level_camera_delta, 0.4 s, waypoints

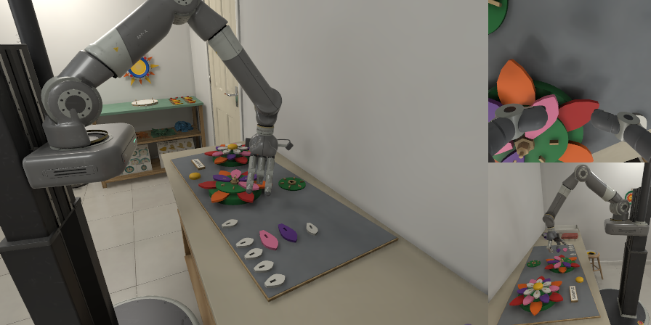R 44 461 911, -10 99 -5, -11 -6 -99, 46, tips 0 -36 158, 30 123 158, 0 33 160, -30 125 157. Base. Camera 563, -1 39 92, 100 3 0

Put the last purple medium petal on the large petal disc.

R540508393499564499501t500500500i500501499m500500500r500500500 B500500500
